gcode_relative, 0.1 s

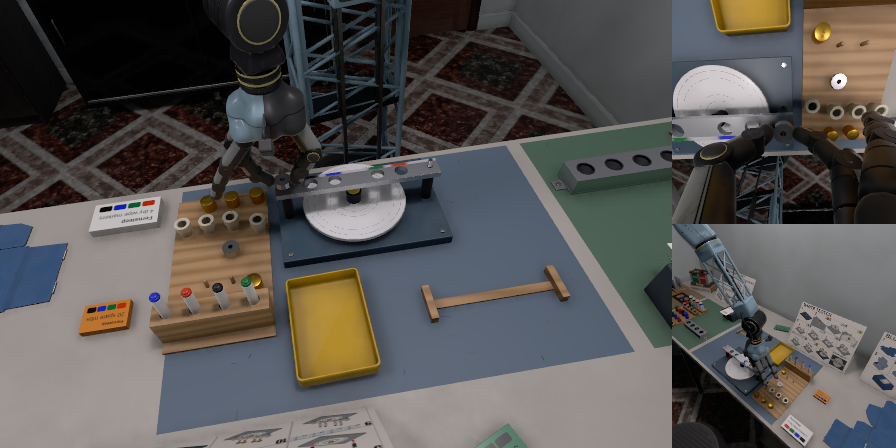R 470 -326 118, -1 0 -100, -29 -96 0, 24, tips 0 -25 176, 30 107 171, 0 22 178, -30 95 176. Base. Camera 1010 -391 620, -62 18 -77, 34 94 -6

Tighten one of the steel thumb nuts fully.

G91 G1 X0.1 Y0.4 Z0.1 A-0.1 B0.0 C-10.8 S8.9
